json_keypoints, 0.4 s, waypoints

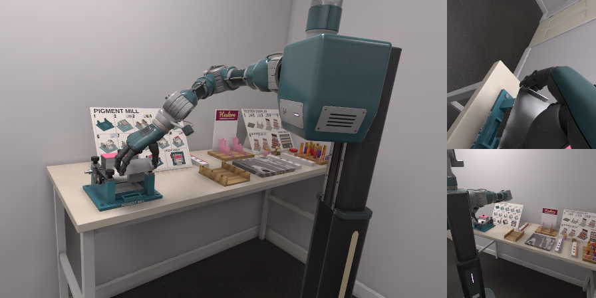R 482 -185 938, 13 -26 -96, 86 51 -2, 91, tips 15 -4 124, 24 102 125, 6 102 125, -10 43 56, -22 41 51. Base. Camera 382 636 1213, -18 -95 -24, -98 16 9
{"arm": {"points": [465.6, -154.4, 1052.4, 433.8, -213.3, 938.4, 529.4, -157.0, 936.7], "thumb": [14.7, -4.3, 124.0], "index": [24.0, 101.7, 124.8], "middle": [6.3, 101.5, 125.4], "ring": [-9.9, 42.9, 55.8], "little": [-21.7, 41.4, 50.9]}, "base": [0.0, 0.0, 0.000]}

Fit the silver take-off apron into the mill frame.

{"arm": {"points": [463.2, -154.2, 1000.6, 439.1, -209.8, 886.4, 521.7, -160.1, 885.4], "thumb": [15.8, 22.7, 125.0], "index": [22.9, 85.8, 127.6], "middle": [6.6, 89.0, 126.0], "ring": [-10.1, 43.2, 55.6], "little": [-21.0, 40.6, 51.8]}, "base": [0.2, 0.1, 0.000]}
